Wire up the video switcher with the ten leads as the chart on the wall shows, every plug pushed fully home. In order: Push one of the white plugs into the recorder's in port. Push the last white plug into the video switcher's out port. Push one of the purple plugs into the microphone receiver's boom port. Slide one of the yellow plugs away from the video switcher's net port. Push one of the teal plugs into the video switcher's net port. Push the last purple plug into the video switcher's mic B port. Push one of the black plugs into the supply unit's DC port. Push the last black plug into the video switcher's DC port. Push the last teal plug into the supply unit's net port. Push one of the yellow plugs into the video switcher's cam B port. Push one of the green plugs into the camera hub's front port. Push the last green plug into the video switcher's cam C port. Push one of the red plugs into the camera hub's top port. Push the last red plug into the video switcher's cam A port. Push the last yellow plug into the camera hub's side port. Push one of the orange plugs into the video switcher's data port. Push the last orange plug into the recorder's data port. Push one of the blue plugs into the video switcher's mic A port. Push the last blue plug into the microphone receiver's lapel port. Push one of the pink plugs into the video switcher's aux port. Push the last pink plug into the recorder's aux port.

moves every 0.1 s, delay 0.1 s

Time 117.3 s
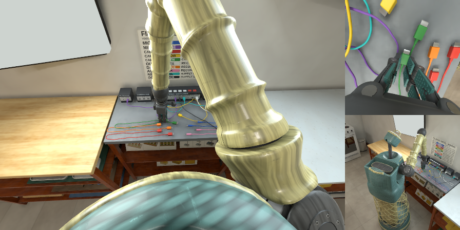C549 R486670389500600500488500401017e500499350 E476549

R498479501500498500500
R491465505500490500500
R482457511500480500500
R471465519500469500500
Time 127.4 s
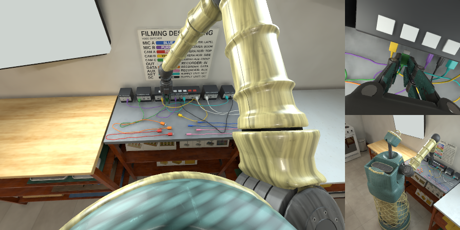C549 R491661425500600502600500506017e542509368 E476549

R500504501
R499500500
hold
hold
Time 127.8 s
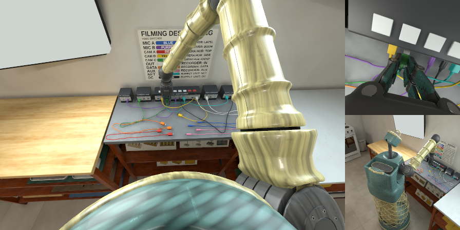C549 R491663426500600502600500506017e541511370 E476549

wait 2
R500500501
R500500503
R500500505
R500500506
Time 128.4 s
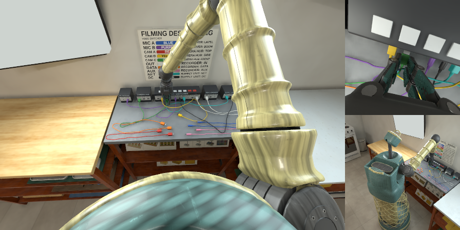C549 R491664426500600502600500506017e541511370 E476549

R499499506
R499499507
R499499509
R499499509
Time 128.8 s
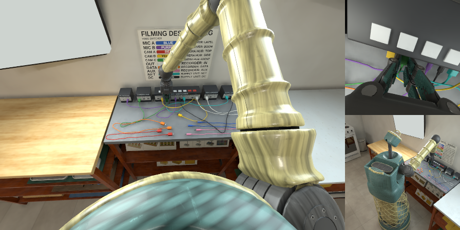C549 R491664429500600501600500506017e542513371 E476549

R499500509
hold
R500500503
R500500501
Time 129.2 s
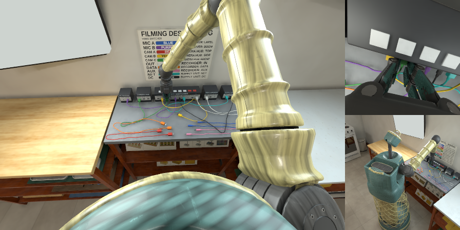C549 R491664430500600501600500506017e542514372 E476549

R500500500
R500499498
hold
hold
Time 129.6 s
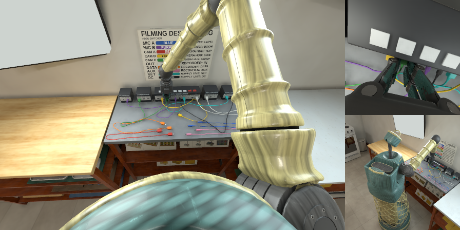C549 R491664430499600502600500506017e542513371 E476549

R500499498500500500510
R500499498500500500506
hold
hold
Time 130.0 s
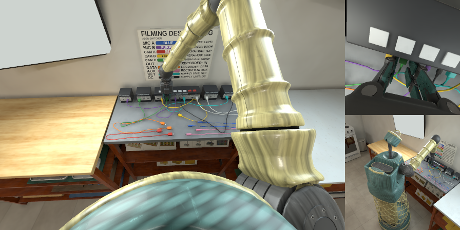C549 R491664429499600502600500506025e541513371 E476549

R499497500e503500500
R499491500e505496498
R498486494500503500500e501489494
R497486482500509500500
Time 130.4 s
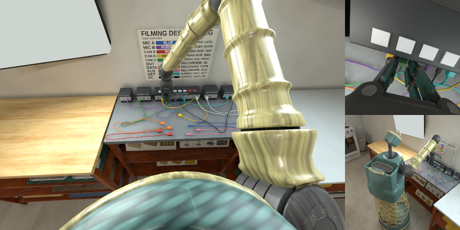C549 R491662429499600502600500506023e543512370 E476549

R494490468500518500527
R490495453499529500500
R488498445499537500500
R488499444499541500500
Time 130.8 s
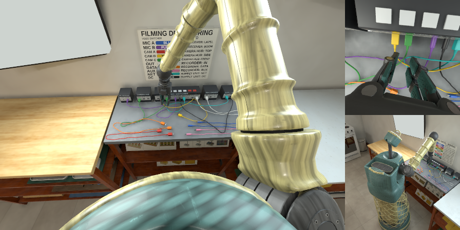C549 R488658416499600502598501478039e534501363 E476549

R487499443499543500500e452478469
R487499443499543500500e454481468
R487500444499542500500e456484467
R485500444499541500500
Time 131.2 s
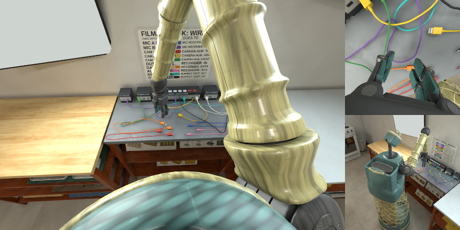C549 R483658391500600501564501423050e512491348 E476549

R487500451499536501500
R491500463499527501500
R495500478499516500500
R498501491499507500500
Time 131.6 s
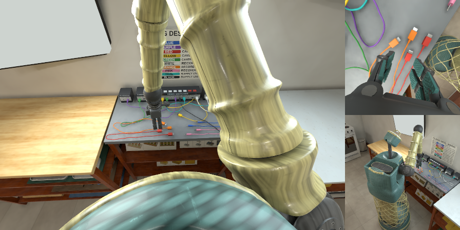C549 R478658370500600501516501401050e497486336 E476549

hold
R499500500
hold
hold
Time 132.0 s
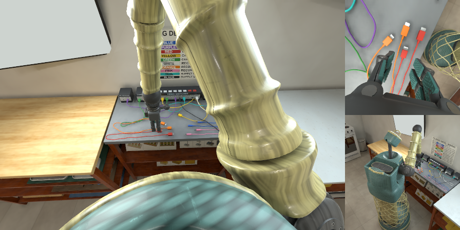C549 R477658367500600500509500400050e495486334 E476549

R499510500500500500478
R500520500
R500526500
R499525500
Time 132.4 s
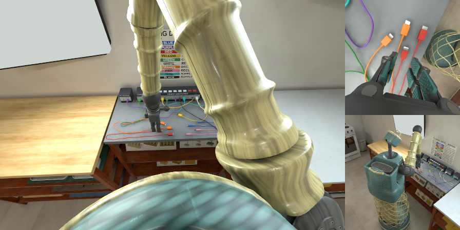C549 R477662367500600500509500400028e494489337 E476549

R499517499
R500507499500500500472
hold
R500500500
